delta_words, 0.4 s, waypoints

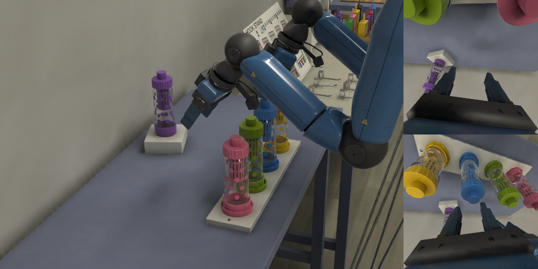R 132 561 1392, -48 88 -2, 5 0 -100, 44. L -36 575 1273, -48 82 32, -56 0 -83, 67. Base. Camera 793, -2 44 90, 100 4 0

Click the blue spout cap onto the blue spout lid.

R left 6 up 53 away 73 cw 11 tipleft 8 open 36 L left 37 up 41 near 58 ccw 8 open 13 B500500500
